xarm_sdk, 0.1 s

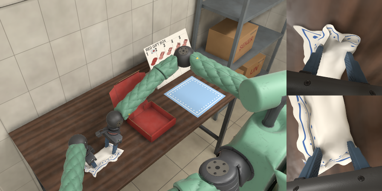R 676 304 15, 0 25 -97, 100 0 0, 52. L 676 432 15, 0 -21 -98, 100 1 0, 45. Base. Camera -81 777 1214, 53 -51 -68, -70 -72 0
right.set_servo_cartesian([675.9, 304.1, 15.4, -180.0, -14.3, 90.1])
right.set_gripper_position(402)
left.set_servo_cartesian([675.6, 432.2, 15.1, -179.9, 12.1, 90.4])
left.set_gripper_position(348)
base.move(0.0, 0.0, 0.0)

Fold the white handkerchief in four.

right.set_servo_cartesian([675.5, 303.8, 13.7, -179.9, -14.2, 90.2])
right.set_gripper_position(404)
left.set_servo_cartesian([675.1, 433.1, 13.2, -179.8, 12.1, 90.3])
left.set_gripper_position(379)
